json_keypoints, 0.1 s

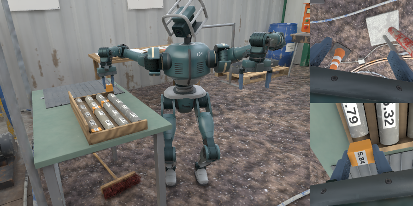R 115 -503 88, -1 0 -100, 45 -89 0, 41. L 478 251 164, 0 0 -100, 0 100 0, 110. Base. Camera 1508 -188 507, -93 -2 -37, 0 100 -5
{"right": {"points": [116.1, -502.7, 208.0, 101.2, -476.1, 88.0, 128.6, -530.5, 88.0]}, "left": {"points": [478.4, 251.1, 283.5, 478.4, 316.1, 163.5, 478.4, 186.1, 163.5]}, "base": [0.0, 0.0, 0.000]}

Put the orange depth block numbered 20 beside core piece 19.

{"right": {"points": [115.3, -503.4, 180.0, 102.6, -481.0, 60.0, 125.8, -527.0, 60.0]}}
